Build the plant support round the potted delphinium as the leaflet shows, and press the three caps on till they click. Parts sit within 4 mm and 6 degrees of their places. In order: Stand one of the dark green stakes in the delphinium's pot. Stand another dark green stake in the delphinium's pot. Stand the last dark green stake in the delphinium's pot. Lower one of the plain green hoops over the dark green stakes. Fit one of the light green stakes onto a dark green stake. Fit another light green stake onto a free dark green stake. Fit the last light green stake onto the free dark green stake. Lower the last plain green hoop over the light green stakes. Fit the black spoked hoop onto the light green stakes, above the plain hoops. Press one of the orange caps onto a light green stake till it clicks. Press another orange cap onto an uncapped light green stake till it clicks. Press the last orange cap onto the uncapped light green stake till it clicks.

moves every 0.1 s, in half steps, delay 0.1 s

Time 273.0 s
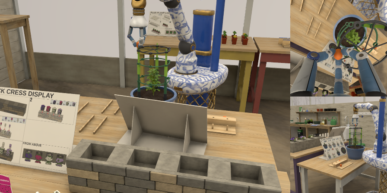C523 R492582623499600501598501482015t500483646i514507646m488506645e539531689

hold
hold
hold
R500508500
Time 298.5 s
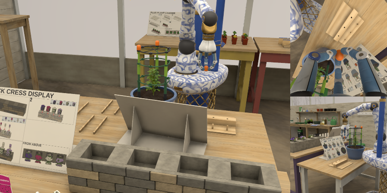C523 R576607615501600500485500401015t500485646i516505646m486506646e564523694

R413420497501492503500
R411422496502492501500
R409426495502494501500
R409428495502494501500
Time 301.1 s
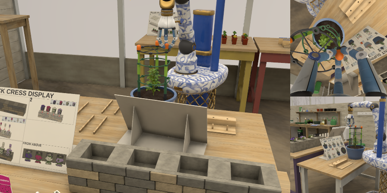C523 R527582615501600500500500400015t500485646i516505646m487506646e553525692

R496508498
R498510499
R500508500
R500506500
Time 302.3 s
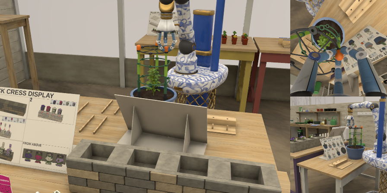C523 R527586615501600500500500400015t500485646i516504646m487506646e553525692

R500522500
R500524500
Rt500511494i481495491
hold
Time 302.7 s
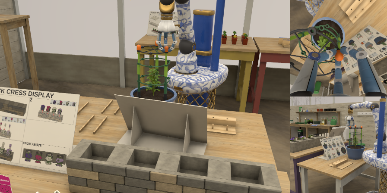C523 R527586615501600499500499400014t500485646i516504645m487506645e553525692

R499516497
R499508497
R499502497
R498496499
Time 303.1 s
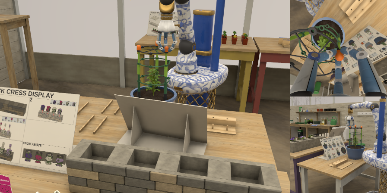C523 R527586615501600500500500400014t500485645i517505646m487506646e553525692

R500494500
R500494500
hold
hold
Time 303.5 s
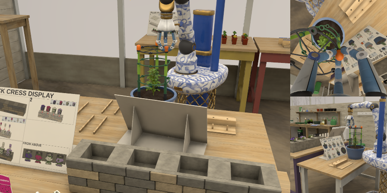C523 R527585614501600500500500400015t500486645i516505646m487506646e553525692

hold
hold
Rt500510496i481493491
hold
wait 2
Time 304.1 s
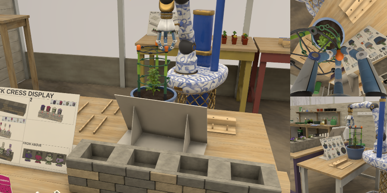C523 R527585614501600500500500400015t500486646i516505646m487506646e553525692

R500502500
R500504500
hold
hold
hold
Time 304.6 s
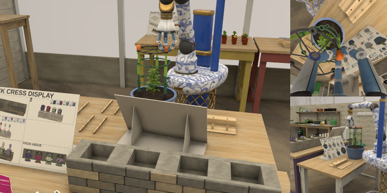C523 R527586614501600500500500400015t500485646i516505646m487506646e553525692

Rt500505498i490496496m509496496
Rt500501500i499500500m501500500
R499498502t500499500i501500500m499500500
R500494500t500498500i501501500m499501500
R500484500t500498499i501501499m499501499
R500472500t500497499i502502499m498501499
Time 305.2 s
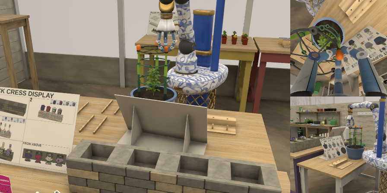C523 R527585615501600500500500400019t500483646i519506647m485508647e553525692

R498454504t500492500i506506499m492505499
R501442509t500486501i510509500m487508500
R498434527t500482501i513511501m484510501
R496434546t500481501i515511501m484510501
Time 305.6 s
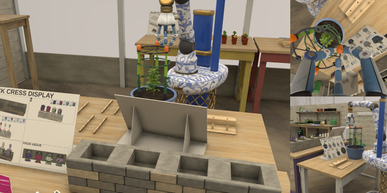C523 R527575616501600500500500400039t500473646i525512646m476513646e554525693

R494438567t500482500i515510500m485510500
R494444578
R494450584i506504500m494504500
R494456584t500498500
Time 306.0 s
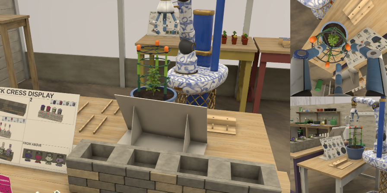C523 R526562630501600499500499400077t500453647i540523647m460523646e560522703

R493466575
R494476562
R496490546
R497500533
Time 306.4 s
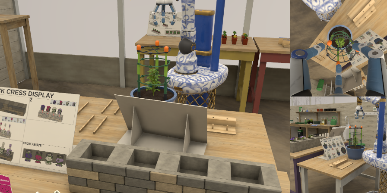C523 R525555644501600499500499400080t500452647i542524647m459524647e565521709

hold
hold
R500500500
hold
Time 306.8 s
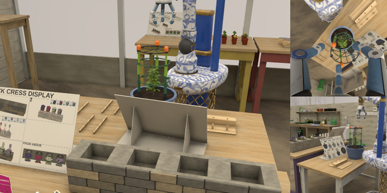C523 R524555648501600500500500400080t500452647i542524647m459524647e567520711

hold
hold
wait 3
R497500501
hold
